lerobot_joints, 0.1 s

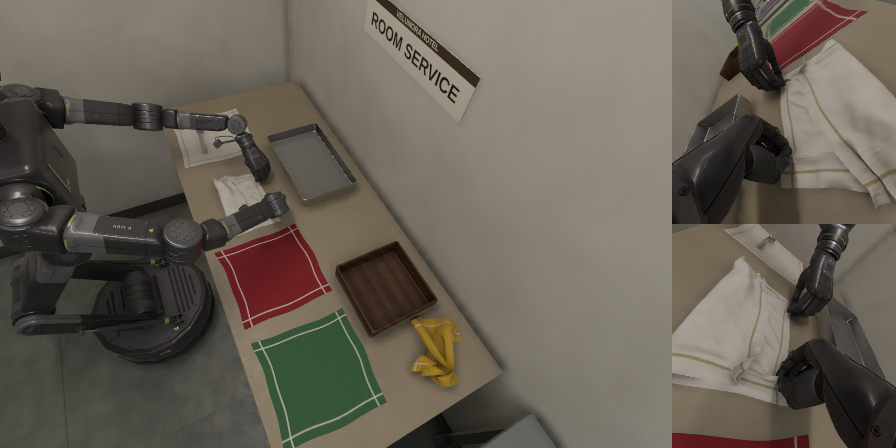R joints 74 25 -90 45 120 -56 -71, 603 -157 813, 1 0 -100, 26 97 0, 0, tips 16 48 119, 21 58 124, 4 56 123, -13 58 122, -28 60 109. L joints 64 8 -54 38 81 -64 -61, 610 41 813, 1 0 -100, -26 97 -1, 0, tips 16 -51 118, 21 -56 123, 4 -55 123, -12 -57 122, -28 -59 109. Torso joints 307. Base. Camera 403 -901 1875, 31 47 -82, 89 -45 8
{"right_j1.pos": 74.2, "right_j2.pos": 25.2, "right_j3.pos": -89.5, "right_j4.pos": 44.8, "right_j5.pos": 119.8, "right_j6.pos": -55.8, "right_j7.pos": -70.8, "right_grip.pos": 0, "right_thumb_x.pos": 16.2, "right_thumb_y.pos": 47.9, "right_thumb_z.pos": 118.6, "right_index_x.pos": 20.9, "right_index_y.pos": 58.1, "right_index_z.pos": 123.9, "right_middle_x.pos": 4.3, "right_middle_y.pos": 56.3, "right_middle_z.pos": 122.9, "right_ring_x.pos": -12.5, "right_ring_y.pos": 58.5, "right_ring_z.pos": 121.7, "right_little_x.pos": -27.6, "right_little_y.pos": 60.2, "right_little_z.pos": 109.4, "left_j1.pos": 63.8, "left_j2.pos": 7.7, "left_j3.pos": -54.1, "left_j4.pos": 38.3, "left_j5.pos": 80.8, "left_j6.pos": -64.0, "left_j7.pos": -60.9, "left_grip.pos": 0, "left_thumb_x.pos": 15.8, "left_thumb_y.pos": -50.7, "left_thumb_z.pos": 117.5, "left_index_x.pos": 21.3, "left_index_y.pos": -56.2, "left_index_z.pos": 123.4, "left_middle_x.pos": 3.8, "left_middle_y.pos": -55.3, "left_middle_z.pos": 122.7, "left_ring_x.pos": -12.3, "left_ring_y.pos": -56.7, "left_ring_z.pos": 121.8, "left_little_x.pos": -27.6, "left_little_y.pos": -58.7, "left_little_z.pos": 109.3, "t1.pos": 306.9, "forward.pos": 0.0, "left.pos": 0.0, "turn_left.pos": 0.0}

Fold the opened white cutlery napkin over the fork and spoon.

{"right_j1.pos": 74.0, "right_j2.pos": 24.4, "right_j3.pos": -89.7, "right_j4.pos": 43.7, "right_j5.pos": 119.7, "right_j6.pos": -56.1, "right_j7.pos": -70.9, "right_grip.pos": 0, "right_thumb_x.pos": 18.6, "right_thumb_y.pos": 62.1, "right_thumb_z.pos": 111.6, "right_index_x.pos": 19.7, "right_index_y.pos": 44.4, "right_index_z.pos": 118.8, "right_middle_x.pos": 4.0, "right_middle_y.pos": 52.9, "right_middle_z.pos": 121.9, "right_ring_x.pos": -12.5, "right_ring_y.pos": 56.1, "right_ring_z.pos": 121.7, "right_little_x.pos": -27.6, "right_little_y.pos": 58.1, "right_little_z.pos": 109.4, "left_j1.pos": 63.9, "left_j2.pos": 7.0, "left_j3.pos": -54.2, "left_j4.pos": 37.1, "left_j5.pos": 80.7, "left_j6.pos": -63.9, "left_j7.pos": -61.4, "left_grip.pos": 0, "left_thumb_x.pos": 17.8, "left_thumb_y.pos": -62.6, "left_thumb_z.pos": 112.5, "left_index_x.pos": 20.0, "left_index_y.pos": -44.8, "left_index_z.pos": 119.3, "left_middle_x.pos": 4.8, "left_middle_y.pos": -53.1, "left_middle_z.pos": 121.6, "left_ring_x.pos": -12.3, "left_ring_y.pos": -54.8, "left_ring_z.pos": 121.8, "left_little_x.pos": -27.6, "left_little_y.pos": -57.3, "left_little_z.pos": 109.3, "t1.pos": 306.5, "forward.pos": 0.0, "left.pos": -0.1, "turn_left.pos": 0.0}
